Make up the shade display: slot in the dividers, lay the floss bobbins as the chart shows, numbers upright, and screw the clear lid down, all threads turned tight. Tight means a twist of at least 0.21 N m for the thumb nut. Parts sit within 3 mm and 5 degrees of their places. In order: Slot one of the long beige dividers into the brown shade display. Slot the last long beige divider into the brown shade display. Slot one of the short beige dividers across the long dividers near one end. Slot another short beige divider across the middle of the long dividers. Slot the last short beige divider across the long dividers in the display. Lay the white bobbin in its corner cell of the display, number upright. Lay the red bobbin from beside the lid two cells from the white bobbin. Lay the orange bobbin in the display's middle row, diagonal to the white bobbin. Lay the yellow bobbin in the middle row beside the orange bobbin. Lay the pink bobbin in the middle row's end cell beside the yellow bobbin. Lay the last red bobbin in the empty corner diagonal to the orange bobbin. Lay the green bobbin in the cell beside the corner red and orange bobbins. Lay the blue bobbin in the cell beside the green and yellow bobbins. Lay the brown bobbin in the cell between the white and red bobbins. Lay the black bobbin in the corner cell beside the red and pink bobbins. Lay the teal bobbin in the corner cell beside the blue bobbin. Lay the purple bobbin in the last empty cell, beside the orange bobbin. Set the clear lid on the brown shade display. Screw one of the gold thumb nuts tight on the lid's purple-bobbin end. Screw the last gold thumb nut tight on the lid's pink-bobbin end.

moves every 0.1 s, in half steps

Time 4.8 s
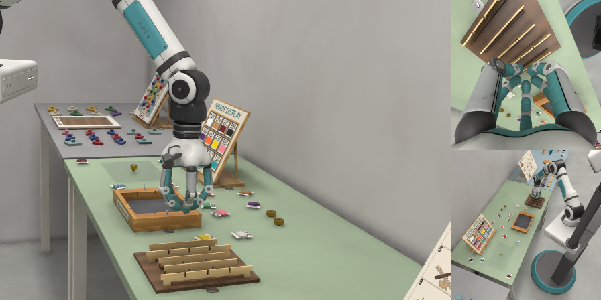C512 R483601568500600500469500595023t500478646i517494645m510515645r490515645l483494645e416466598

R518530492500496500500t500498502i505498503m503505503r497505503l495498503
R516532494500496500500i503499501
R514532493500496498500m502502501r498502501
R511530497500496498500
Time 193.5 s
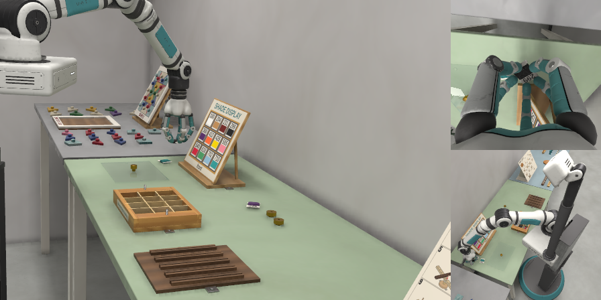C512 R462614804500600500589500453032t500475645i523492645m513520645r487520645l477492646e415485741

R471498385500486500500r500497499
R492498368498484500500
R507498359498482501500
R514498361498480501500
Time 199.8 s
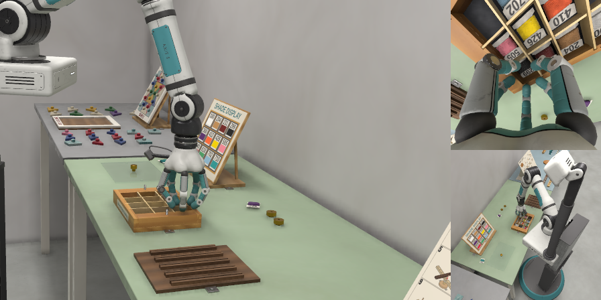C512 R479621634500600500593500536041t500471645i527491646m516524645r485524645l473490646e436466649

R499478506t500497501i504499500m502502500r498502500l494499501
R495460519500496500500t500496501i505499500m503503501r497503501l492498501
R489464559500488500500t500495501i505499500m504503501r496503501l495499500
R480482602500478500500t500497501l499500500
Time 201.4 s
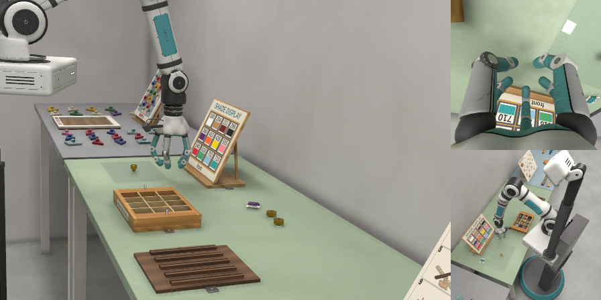C512 R464615723501600499518501598053t500465647i532490646m520528647r480528647l467489647e427459705

R477498626502450500500
R477498626502450500500
R476498626502452500500
R478498627502456500500
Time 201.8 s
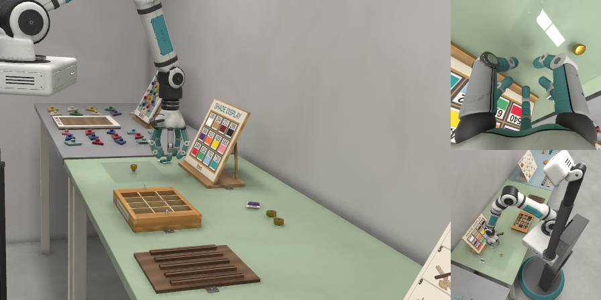C512 R459615751500600499481501598053t500465647i532490646m520528647r480528647l467489647e421463720

R477498626502460500500
R477498626502462500500
R477502624502466500500
R479508616500470500500
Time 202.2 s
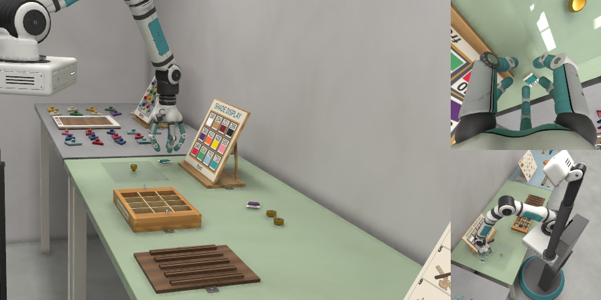C512 R455615779500600499454500589053t500465647i532490646m520528647r480528647l467489647e415470733

R482518586500478500500
R489526553502488500500
R495518521502494500500
R497504503502498499500
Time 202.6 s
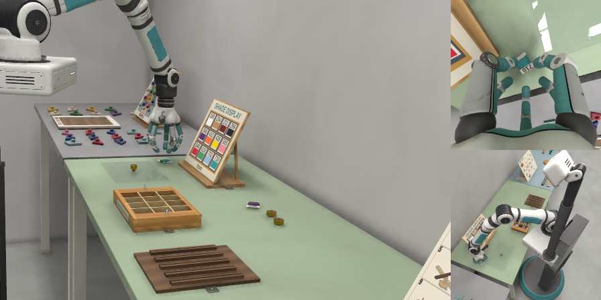C512 R453620793500600499444501583053t500465647i532490646m520528647r480528647l467489647e413479739

hold
hold
hold
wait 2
R499498496
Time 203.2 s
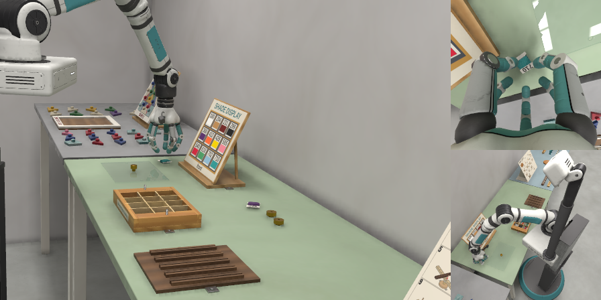C512 R452620793500600500444500583053t500465647i532490646m520528647r480528647l467489647e413479739

hold
hold
hold
R501518496500498500500
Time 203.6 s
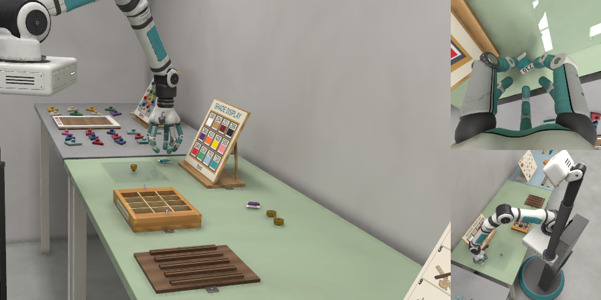C512 R453620792500600500444500583053t500465647i532490646m520528647r480528647l467489647e413479739

R503536495
R503540495
R500530498
R499520498
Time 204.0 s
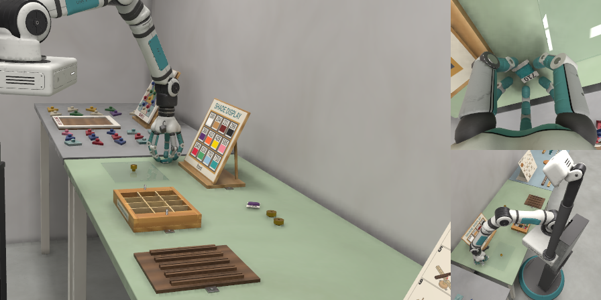C512 R453628792500600500443500582053t500465647i532490646m520528647r480528647l467489647e415485741

R497510497
hold
R498498500
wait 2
Rt500502500i499500501m499498500r501498500l502501500
Rt500505500i496501501m497495500r503496500l505502500
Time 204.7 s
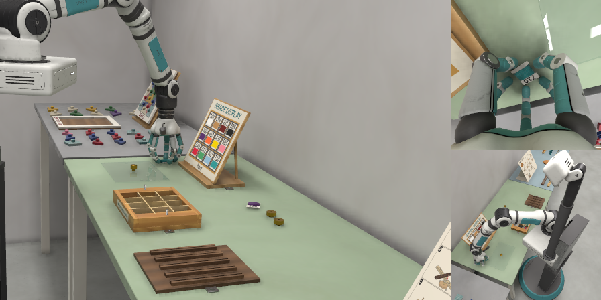C512 R453629792500600500443500582052t500466646i532490646m520527647r480527647l467489647e415486741

Ri496501500r503496500l505502500
Rt500505500i495502500m496495500r503496500l505502500
Rt500505500i495502500m496495500r503495500l505502500
Rt500499500i495502500m499499500r503495500l505501500
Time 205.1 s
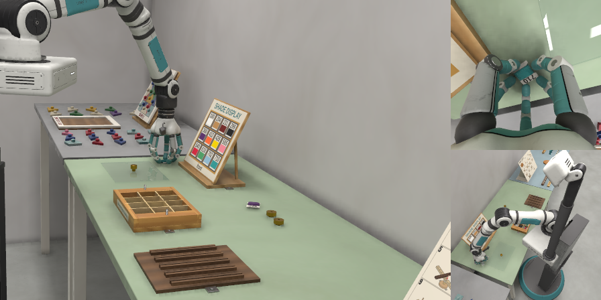C512 R453629792500600500443500582042t500470647i527491647m517523648r483523647l473492647e415486741

Ri495502499m500500499r500500499l506501499
Ri494502500l506501500
Rt500503499i498500499m498496498r502496498l502501499
Rt500507498i494502497m495492497r506492497l506502497
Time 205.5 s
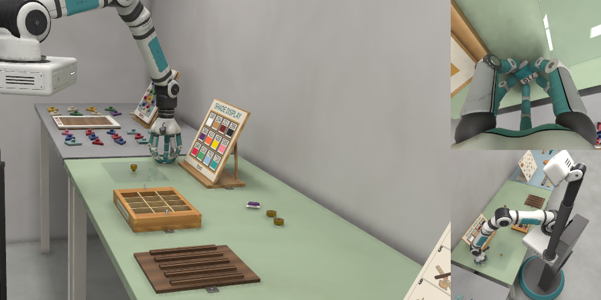C512 R453629792500600500443500582042t500469647i524493647m516523647r484523646l477493647e415486741

Rt500507498i492502496m494491497r506491497l508502496
Ri492502496m495493497l508502496
Rm497495498
hold
hold
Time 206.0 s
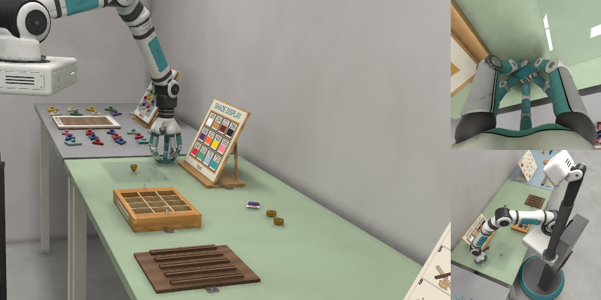C512 R453629792500600500443500582035t500472646i523493646m514520646r486520646l477493646e415486741

R499476496
R499450489500502500500
R499430463500510500500i493502497m496494497r504494497
R498428427500520500500
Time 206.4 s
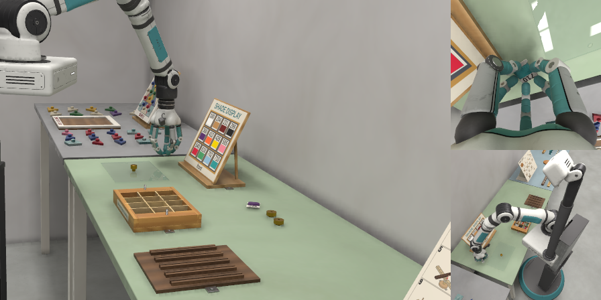C512 R453618787500600500447500585032t500474645i523492646m514519646r486519646l478492646e414478738

R500448395500528500500
R500476376500532500500
R500494368500536502500
R500496368500538502500
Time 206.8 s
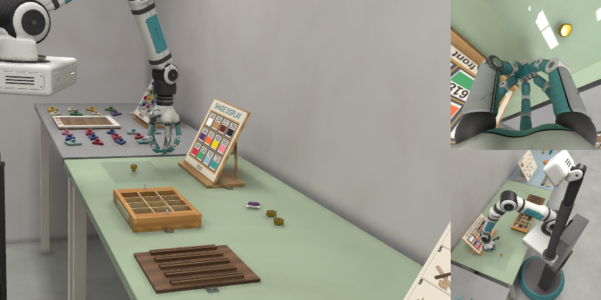C512 R454614761500600501470499595032t500474645i523492646m514519646r487519646l478492646e416464726

R500498368498540500500
R498498368498542500500
R498498370498546500500
R500498370500546500500
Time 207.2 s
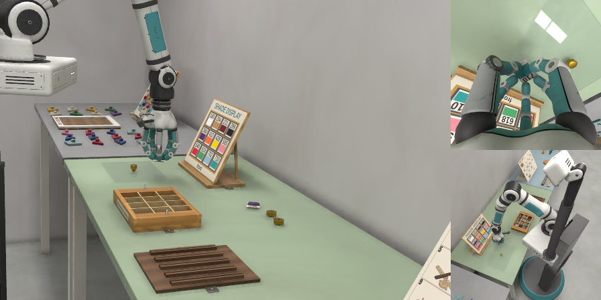C512 R454613736500600500498500600032t500474645i523492646m514519646r487519646l478492646e421457713

R500498368500546500500
R500498368498548500500
R498498368498550500500l506503497
R500498370498550500500
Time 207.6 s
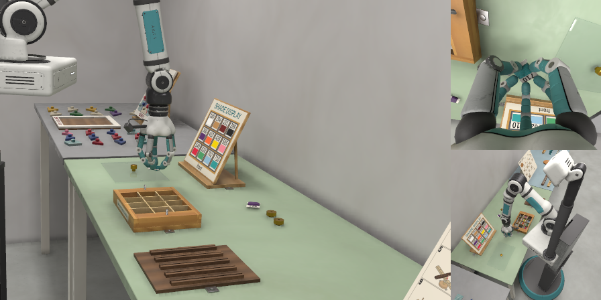C512 R454613704500600501538499593032t500474645i523492646m514519646r487519646l478492646e426453697

R500498368498548500500
R500498368498546500500
R500498368500546500500
R500500368500544500500
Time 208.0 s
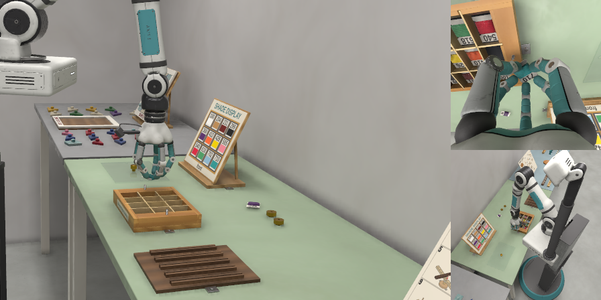C512 R454613676500600501567499574032t500474645i523492646m514519646r487519646l478493646e429452678

R500500368498542500500
R502498369498540500500
R502498369498538500500i493503497
R500498368498534500500
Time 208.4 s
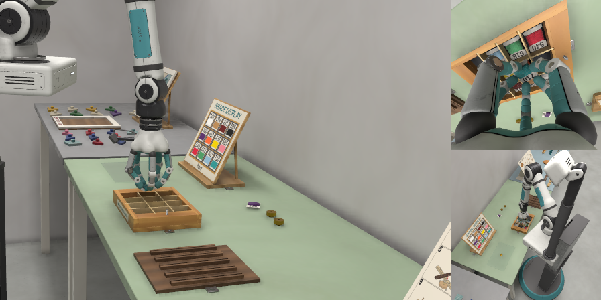C512 R454613648500600500586499551032t500474645i523492646m514519646r487519646l478493646e428453658

R502500370498530500500r503495498
R502506379500524502500
R502518412500516502500
R501524449498508500500
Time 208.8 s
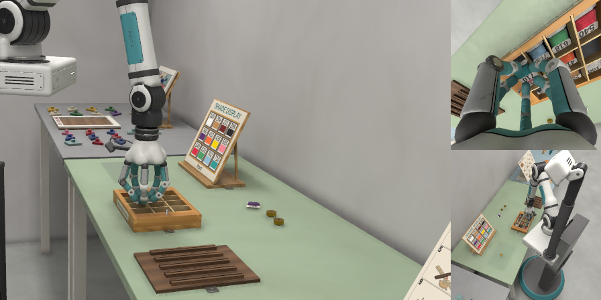C512 R454616626500600501593500537032t500474645i523492646m514519646r487519646l478493646e425456642

R501518480498504500500m497495498
hold
hold
R498498501r503494497
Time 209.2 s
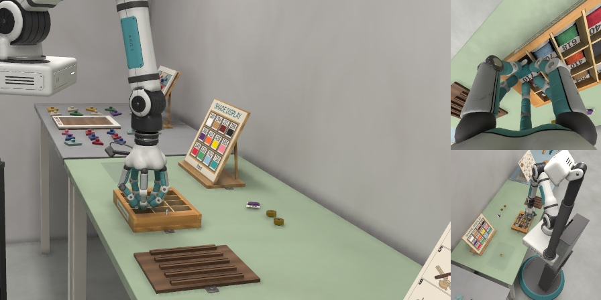C512 R455618625500600500594500535032t500474645i523492646m514519646r487519646l478493646e426458640

hold
hold
hold
R498498501
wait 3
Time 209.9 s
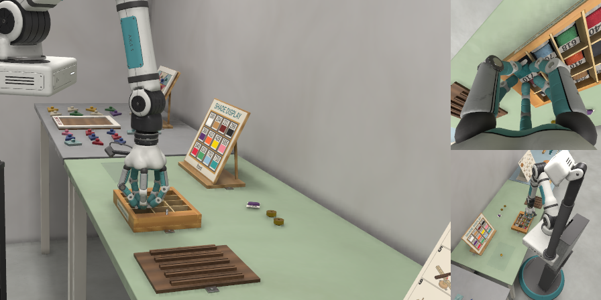C512 R455618625500600500593500535032t500474645i523492646m514519646r486519646l478493646e426458640

R501508502
R501514502
R501514502
R500508500
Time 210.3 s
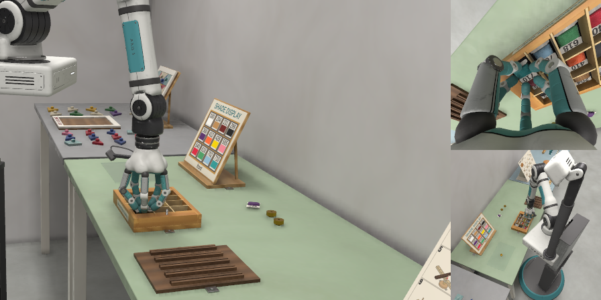C512 R455620626500600500593500535032t500474645i523492646m514519646r486519646l478493646e428460640

R498504500
hold
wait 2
Ri494503497m498495497r502495497
Rt500501500i497501499m499498499r501498499l502501499
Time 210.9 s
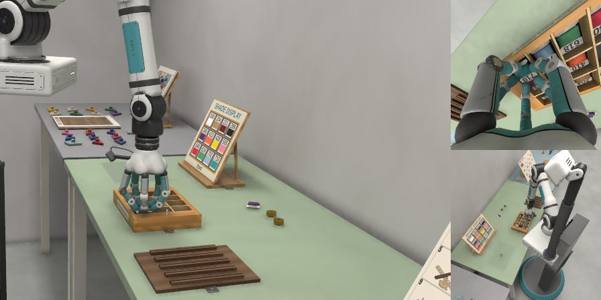C512 R455621625500600500593500535032t500474645i523492646m514519646r486519646l478493646e428461639

Rt500499500i501500500m500501500r500501500l499500500
hold
Rm501501500r499501500
Rt500498500i501499500l499499500
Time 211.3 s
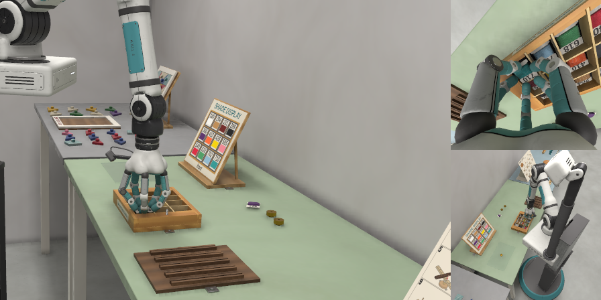C512 R455621625500600500593500535033t500473645i524492646m514520646r487520646l477493646e428461639

Rt500497500i502499500m502502500r498502500l497499500
Rt500495500i505498500m503504500r497504500l494498500
Ri505498500l494498500
Rt500499500i505498500r498502500l494498500
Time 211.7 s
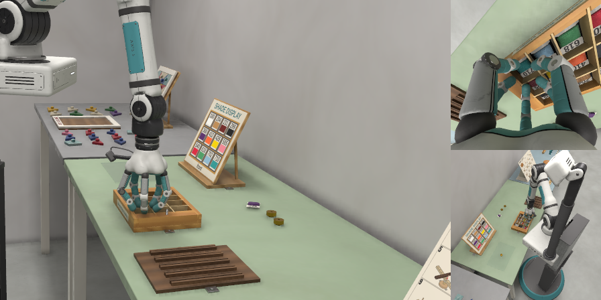C512 R455621625500600500594500535043t500469645i528491646m517523646r484523646l473491645e428461639

Rt500501500i504499500l496499501
Ri501500500l497499501
Rt500501500i499500500
Rl499499501
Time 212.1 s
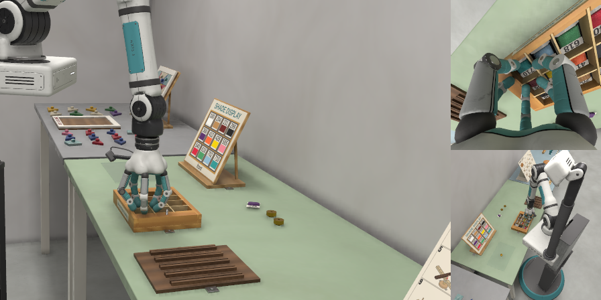C512 R455621625500600500594500535043t500470645i530490646m517524646r483523646l471491646e428461639

hold
hold
R498478500l499500501
R498456500
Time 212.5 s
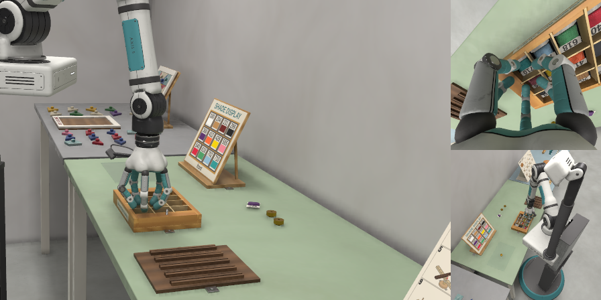C512 R455618625500600500593500535043t500470645i529490646m517524646r483523646l470490646e427460640

R498446501t500499500i501500500m501502500r498502500l499500500
R498452501t500498501m502502501r498503501
R498470500
R498488500i501500500
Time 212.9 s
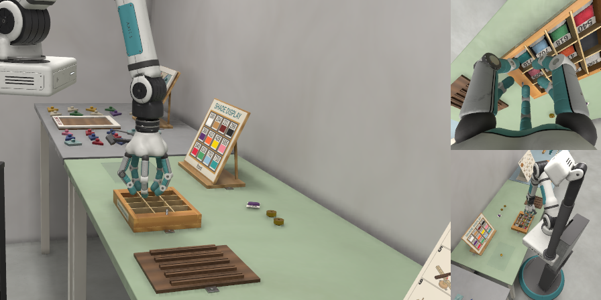C512 R455610625500600500594500535047t500468646i530490646m519525647r481526647l470490646e422452643

hold
Rt500499500m500501500
hold
B501494500
B501483501
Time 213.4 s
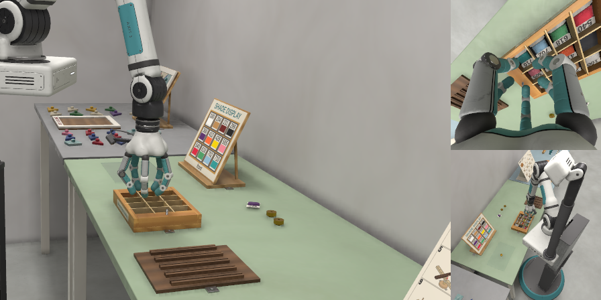C512 R455610625500600500594500535049t500467646i530490646m519526647r481526647l470490646e422452642

B502470501
B504459501
B505450501
B505443501
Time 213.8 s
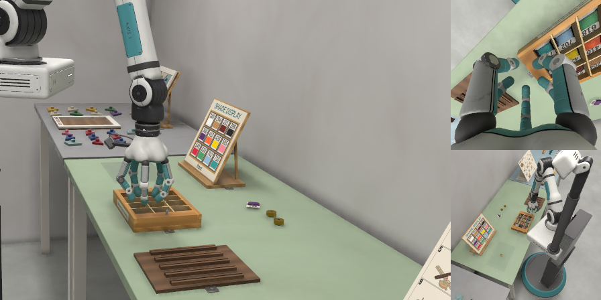C512 R457610609500600500593500536049t500467646i530490646m519526647r481526647l470490646e424452626

B505438501
B506435501
B506435502
B505438502
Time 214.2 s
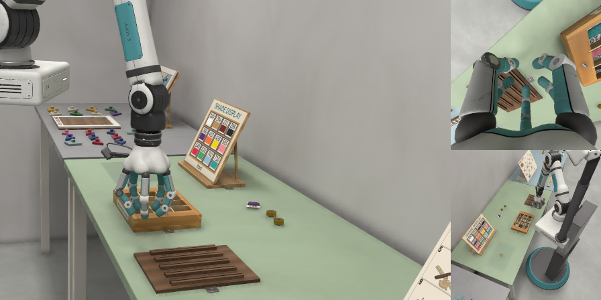C512 R460610582500600500593500536049t500467646i530490646m519526647r481526647l470490646e427452599

B505443501
B504450501
B504458501
B503468501
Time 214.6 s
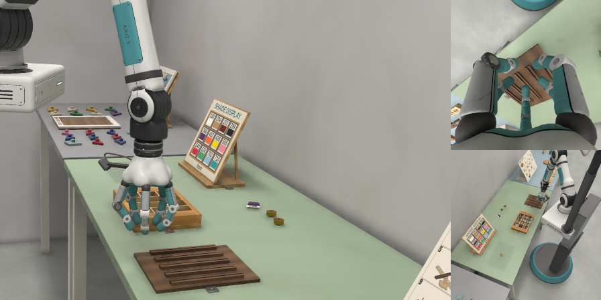C512 R463610561500600500593500536049t500467646i530490646m519526647r481526647l470490646e430452577

B502480500
hold
hold
hold
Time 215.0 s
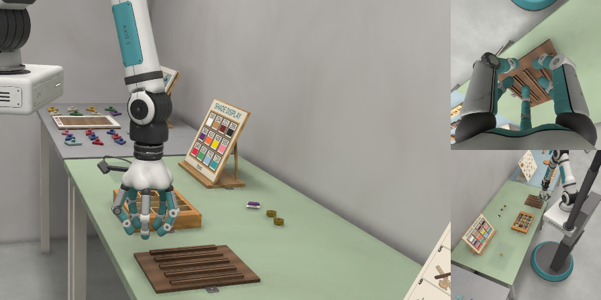C512 R464610555500600500593500536049t500467646i530490646m519526647r481526647l470490646e430452572

hold
hold
hold
hold
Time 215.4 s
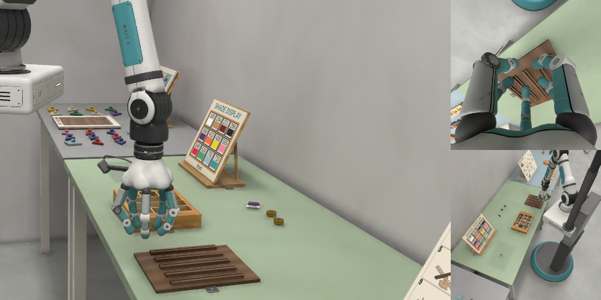C512 R464610555500600500593500536049t500467646i530490646m519526647r481526647l470490646e430452572

hold
hold
R509498521500506500500t500498501i502499501m501502500r499502500l498499501
R523498545500514500500
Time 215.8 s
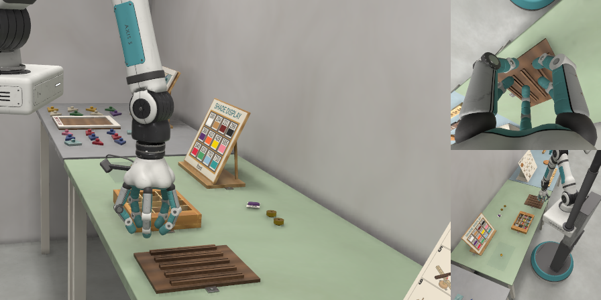C512 R465610558500600500594500534050t500466647i531490647m519527647r481527647l469490647e431452573

R540498577500526500500l498499500
R553500599500536500500t500499500i501500500r499501500
R558500610500546500500
R559498613501552498500
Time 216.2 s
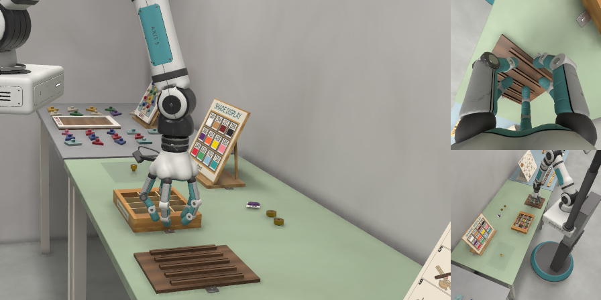C512 R477610579499600499600501505053t500465647i532489647m520528647r480528647l468489646e437453586

R559498615501558498500
R559498613502562499500
R559498613502566499500
R559498613502570501500
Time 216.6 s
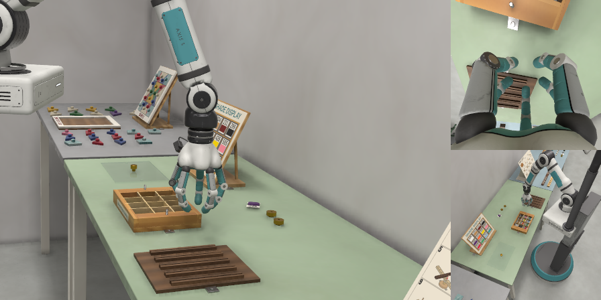C512 R490610604500600499591500460053t500465647i532489647m520528647r480528647l468489646e441457601

R560498611502572501500
R560498611501572498500
R560498611501570498500
R560498611502568499500
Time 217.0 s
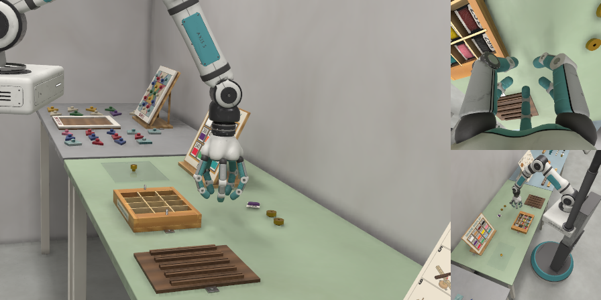C512 R504610628500600499559500419053t500465647i532489647m520528647r480528647l468489646e445463615

R560498611502568499500
R560498611502566499500
R560498611501560498500
R558502610500556500500
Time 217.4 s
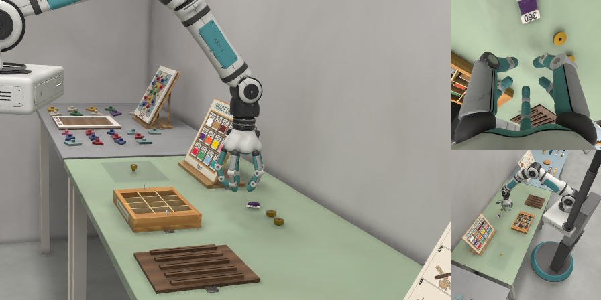C512 R517610653500600499516499401053t500465647i532489647m520528647r480528647l468489646e448474627

R557514606502550501500
R552528594502542499500
R535540563501530498500
R515544531501520498500
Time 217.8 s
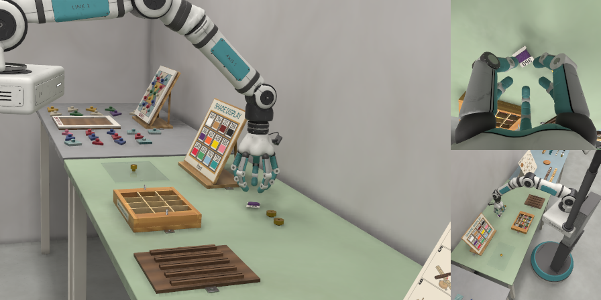C512 R526616670499600499490499401053t500465647i532489647m520528647r480528647l468489646e451492637

R504528507
hold
R499496498
hold
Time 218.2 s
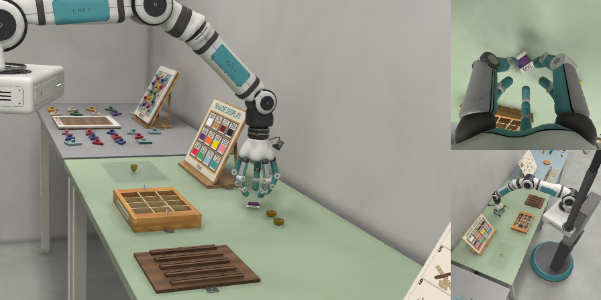C512 R527619671500600500486500401053t500465647i532489647m520528647r480528647l468489646e452496637

hold
hold
R499498496
R499496496
hold
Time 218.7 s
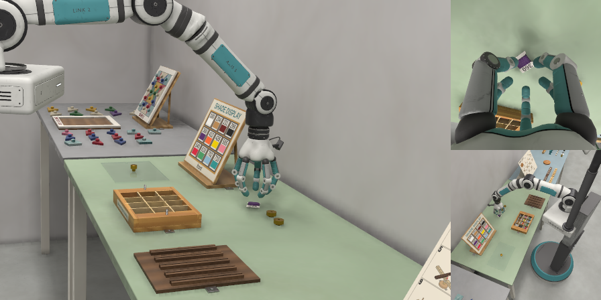C512 R527619671500600500486500401053t500465647i532489647m520528647r480528647l468489646e452496637

hold
R497498497
hold
R498508499
R499528504
R498540506
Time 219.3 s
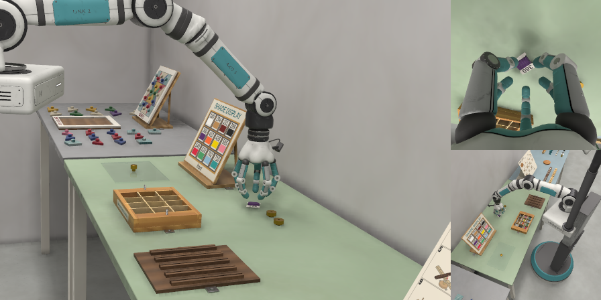C512 R527622671500600500486500401053t500465647i532489647m520528647r480528647l468489646e452499638

R497538503
R498526499
R499514498
R499506498
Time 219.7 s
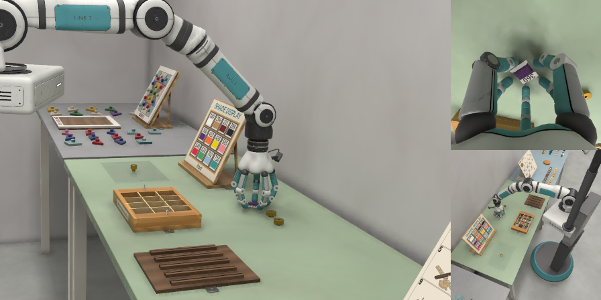C512 R527629672500600499486499401053t500465647i532489647m520528647r480528647l468489646e453505638

hold
hold
hold
Rt500504500i496501500m498496500r502497500l503501500
Rt500506500i495502500m497495500r503496500l504502500
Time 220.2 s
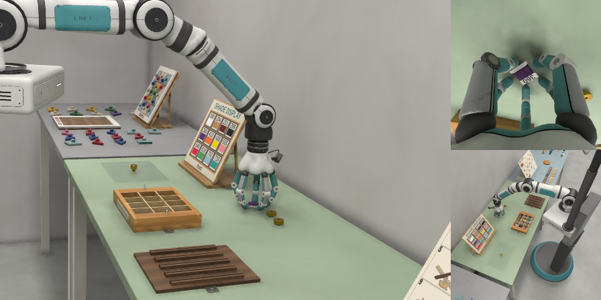C512 R527629672500600500486500401052t500466647i532490647m520528647r480528647l468489646e453505638

Rt500506500i495502500r503495500l504502500
Rt500506500i495502500m497495500r503495500l504502500
Rt500501500i495502500m497495500r503495500l505501500
Ri494502499m500499499r500500499l505501500
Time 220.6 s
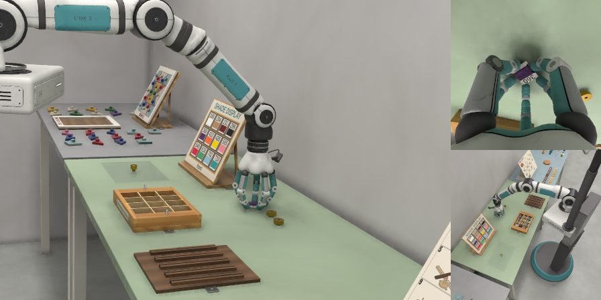C512 R527629672500600500486500401042t500470648i525492647m517523648r483523648l474491647e453505638

Rt500500499i494502500r500500499l505501500
Ri495501500l505502500
Rt500505498i497501498m496495498r504495498l503501498
Rt500508497i493502496m494491497r506491497l507502496
Rm494492497r506492497l507502496
